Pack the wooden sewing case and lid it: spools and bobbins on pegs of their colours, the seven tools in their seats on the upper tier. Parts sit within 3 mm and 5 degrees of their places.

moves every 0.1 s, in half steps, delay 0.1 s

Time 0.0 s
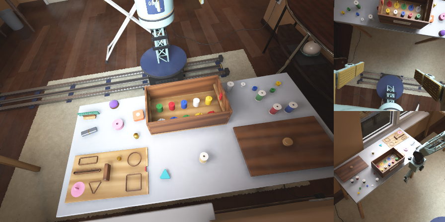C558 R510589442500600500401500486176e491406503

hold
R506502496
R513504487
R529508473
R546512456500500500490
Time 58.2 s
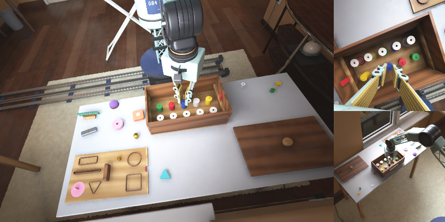C558 R509642354500600500408500540024e493475437

hold
hold
hold
R500488500
R500476500
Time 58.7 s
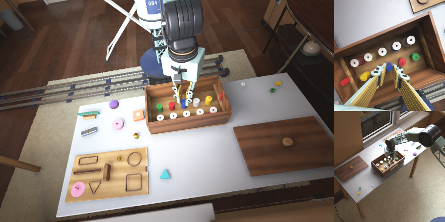C558 R509641354500600500408500540025e493474438

R506456502
R514444505
R539440516
R565446525500500500503
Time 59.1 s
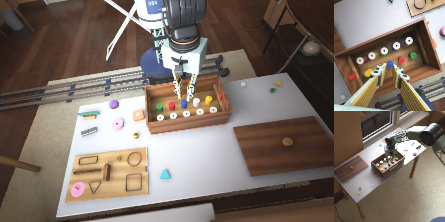C558 R512631356500600500408500540025e495467442

R590458532
R598468535502500500506
R602478537
R602486539502500500503
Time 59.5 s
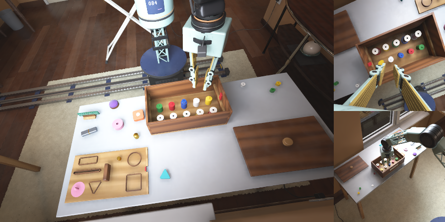C558 R531623363500600499408500540031e506461448

R602492539
R604496539
R604502539
R604508537
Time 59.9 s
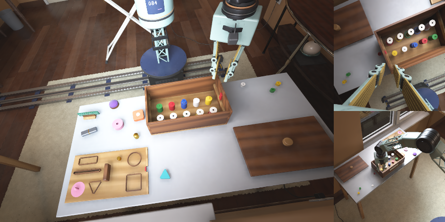C558 R553622371499600500408499540034e519460453

R602518537
R598530537
R590546534
R580558530
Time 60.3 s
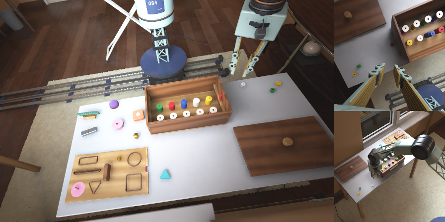C558 R573628378499600500408499540034e532465456

R557566521
R533564512
R512552503
R504538502
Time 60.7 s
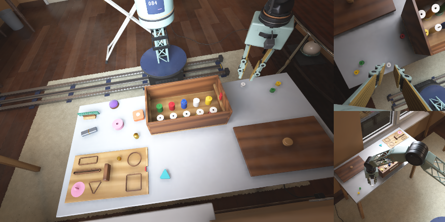C558 R581641381499600500408499540034e540475455

R500522500
R498514500
hold
hold
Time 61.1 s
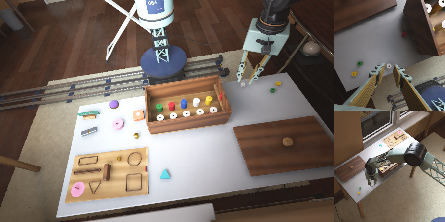C558 R581644382500600500408500540034e540476454

hold
R500512500
R500522500
R500534500
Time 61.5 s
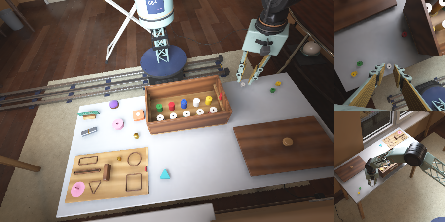C558 R581646381500600500408500540034e540478453

R500532500
R500524500
R500514500500500500480
R500506500
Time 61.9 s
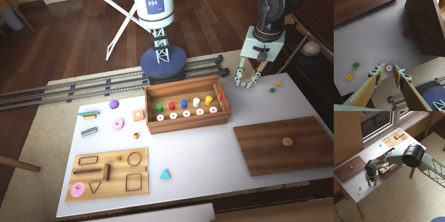C558 R581651381500600500408500540034e541481452

hold
hold
hold
hold
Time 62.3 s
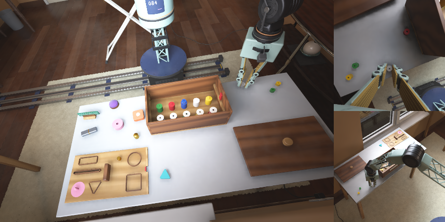C558 R581652381500600500408500540020e541482452

hold
R500500500500500500492
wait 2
R500490500
R498476500
R494452498
R488434495
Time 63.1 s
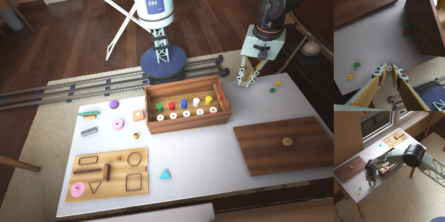C558 R581647381500600500408500540020e540478453

R473416487
R457412480
R439422473
R422436468
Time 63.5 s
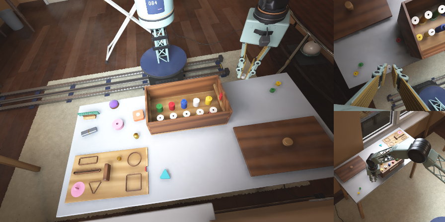C558 R571628377500600500408500540020e532466456

R412452462
R406464459
R402478457
R400488457
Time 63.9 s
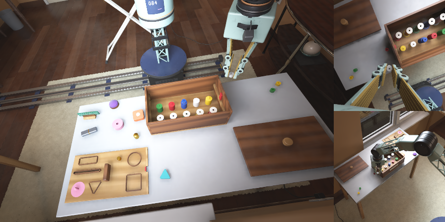C558 R554622370501600500408500540020e519461453

R400500457
R402510457
R406524457
R412534460
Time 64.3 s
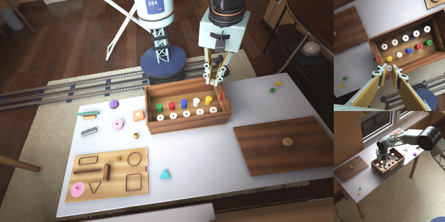C558 R534623361501600501408500540020e507464447

R430546469
R453550480
R478546491
R494532496
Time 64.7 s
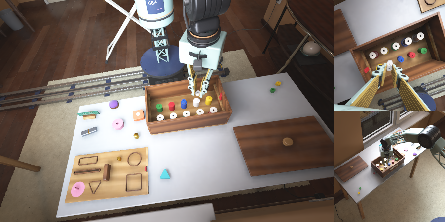C558 R523633356501600501408500540020e501471441

R500520500
R502514500
hold
hold
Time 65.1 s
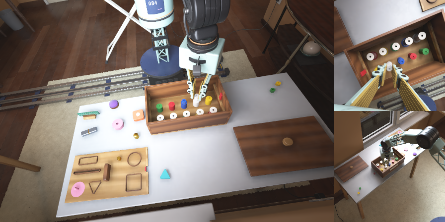C558 R523636356500600500408500540020e502472441

hold
R500504500
R500510500
R500514500
R500514500
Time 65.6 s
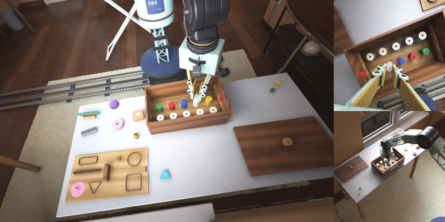C558 R523638356500600501408500540020e502474440

R500516500
R500516500
R500514500
R500510500
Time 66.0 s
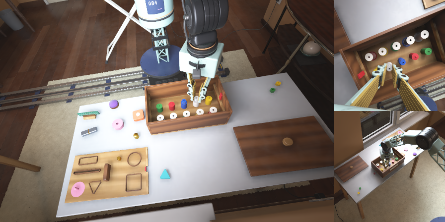C558 R523641356500600500408500540020e502475439

hold
hold
hold
hold
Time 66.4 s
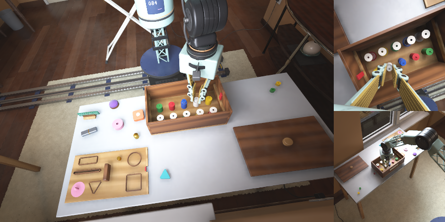C558 R523642356500600500408500540020e502476439

R500500500500500500510
R500500500500500500505
hold
hold
hold
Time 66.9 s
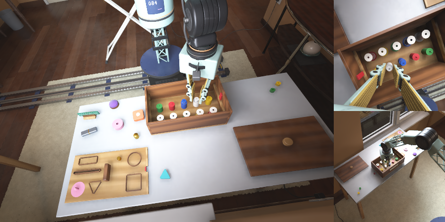C558 R523642356500600500408500540025e502476439

hold
R500488500
R500472502
R506446502
R518430503
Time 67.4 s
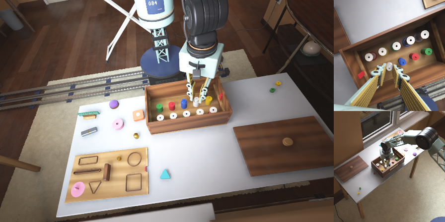C558 R523638356500600500408500540025e502472441

R547426510
R575438518
R599456523
R609472527500500500504
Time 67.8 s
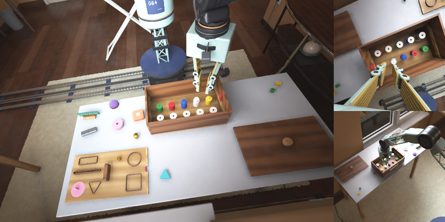C558 R534624359500600500408500540025e509465447

R613484526500500500500
R616494528502500500507
R616502528
R615506526
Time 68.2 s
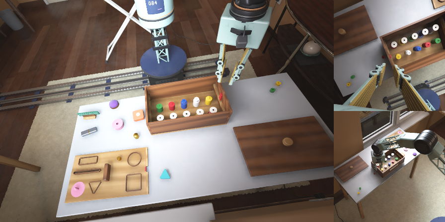C558 R557621364499600500408499540032e523466451

R613510526
R613516526500500498503
R614520528
R614520528
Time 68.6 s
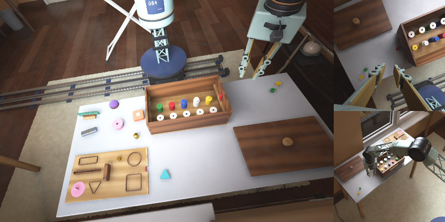C558 R581623370498600501408498540035e537472455

R611528527
R609532525
R607538527
R603542525
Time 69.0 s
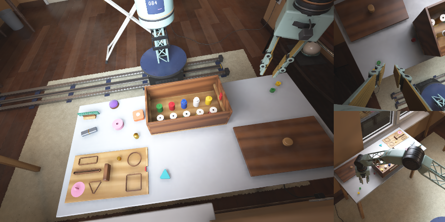C558 R603629375498600501408498540035e551483458

R589550522
R567554515
R538550508
R514540501
